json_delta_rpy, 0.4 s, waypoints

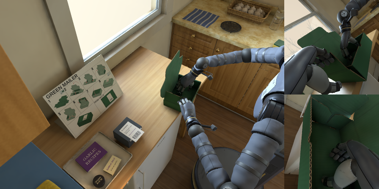R 523 -35 908, 4 -1 -100, 39 92 1, 53, tips 15 13 124, 21 81 125, 4 80 125, -12 82 122, -27 83 109. L 431 164 1005, 48 -41 -77, -44 65 -62, 53, tips 15 -13 125, 21 -81 125, 4 -81 125, -12 -82 122, -28 -84 110. Base. Camera 210 882 1957, 38 -53 -76, -81 -58 0

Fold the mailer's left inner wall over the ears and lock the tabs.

{"right": {"position": {"x": 0.0, "y": -0.9, "z": -9.2}, "rotation": {"roll": 0.2, "pitch": 0.1, "yaw": 0.1}, "grip": 0.47, "thumb": {"thumb_x": 0.6, "thumb_y": 7.5, "thumb_z": -0.4}, "index": {"index_x": 0.6, "index_y": -0.5, "index_z": 0.7}, "middle": {"middle_x": 0.0, "middle_y": 0.3, "middle_z": 0.7}, "ring": {"ring_x": 0.0, "ring_y": 0.2, "ring_z": 0.0}, "little": {"little_x": -0.8, "little_y": 0.2, "little_z": 0.0}}, "left": {"position": {"x": 3.3, "y": 8.4, "z": -8.0}, "rotation": {"roll": 1.0, "pitch": 0.6, "yaw": -2.6}, "grip": 0.56, "thumb": {"thumb_x": -0.2, "thumb_y": -0.3, "thumb_z": 0.0}, "index": {"index_x": 0.1, "index_y": -1.6, "index_z": 0.0}}}
